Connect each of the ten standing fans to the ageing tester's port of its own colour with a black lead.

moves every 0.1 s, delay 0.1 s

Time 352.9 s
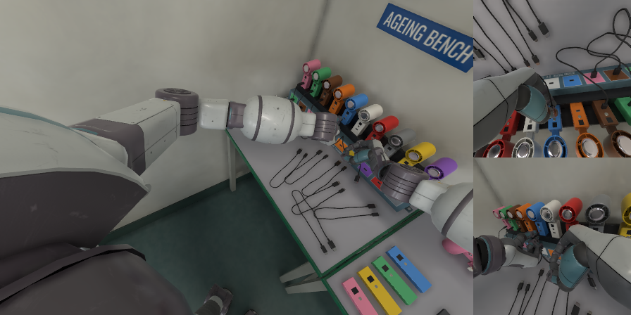C555 R602655365452571552573500568000t524547633i528563635m509556578e654571225 L604654401567508574488403521000t521454653i525432655m509444578e459599358

hold
hold
hold
hold
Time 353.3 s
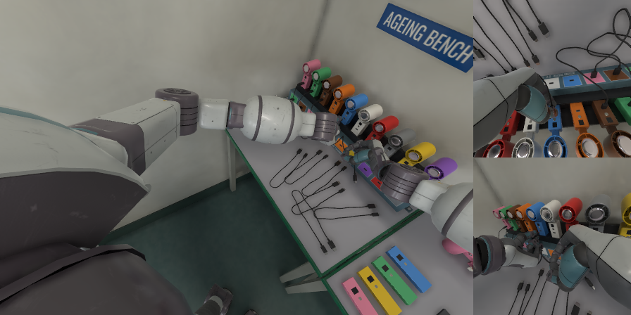C555 R602655365452571552573500568000t524547633i528563635m509556578e654571225 L604654401567508574488403521000t521454653i525432655m509444578e459599358

hold
hold
hold
L501499500500499502500
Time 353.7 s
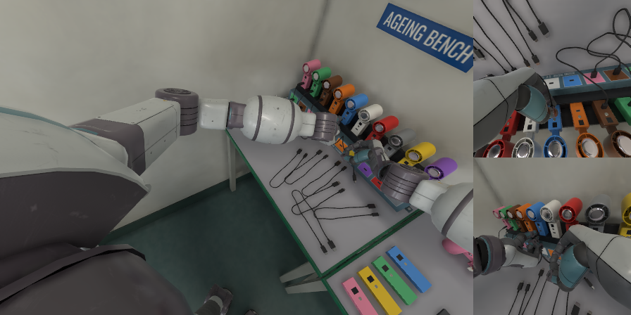C555 R602655365452571552573500568000t524547633i528563635m509556578e654571225 L604654401567508574488403521000t521454653i525432655m509444578e459599358

L502499500499498503500
L503498500499498503500
L503499501499499503500
L503499502
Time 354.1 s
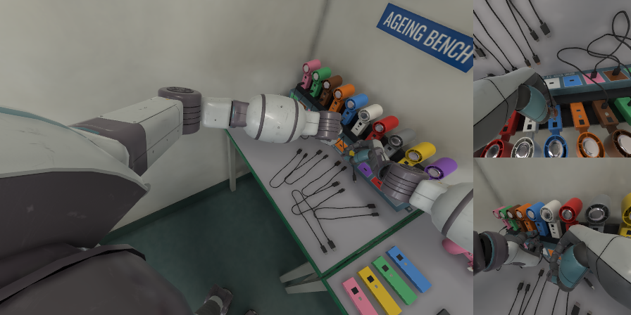C555 R602655365452571552573500568000t524547633i528563635m509556578e654571225 L605653401565511575492403522000t521454653i525432655m509444578e462598359

L503499502
L503501501
L503500501
R500500500 L503500501
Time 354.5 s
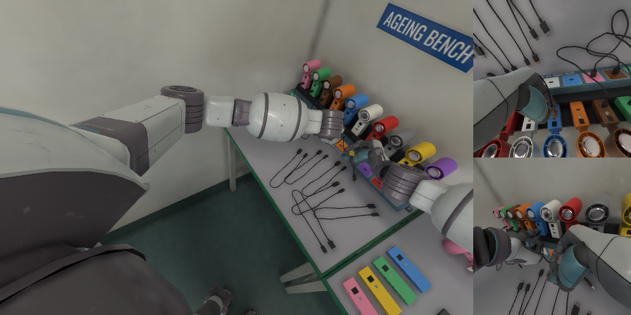C555 R602655365452571552573500568000t524547633i528563635m509556578e654571225 L606653402565512575492403522000t521454653i525432655m509444578e463598359

L503500501
L504500501
L504499502
hold
